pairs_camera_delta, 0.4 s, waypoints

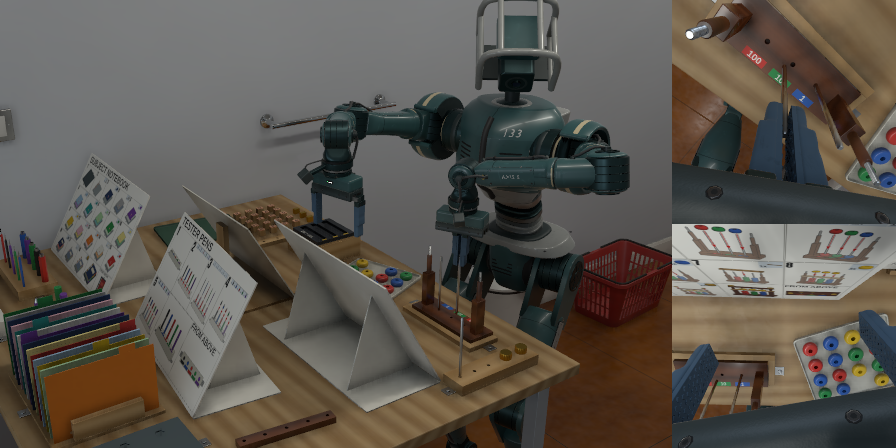R 4 1 1896, 1 92 39, -75 -25 61, 110. L 284 82 1944, 0 92 39, -89 -17 42, 5. Base. Camera 994, -1 -92 -38

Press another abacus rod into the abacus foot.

L: position x=-11 y=+4 z=+4 rotation rx=+0.5 ry=+0.1 rz=-0.1 grip=-5
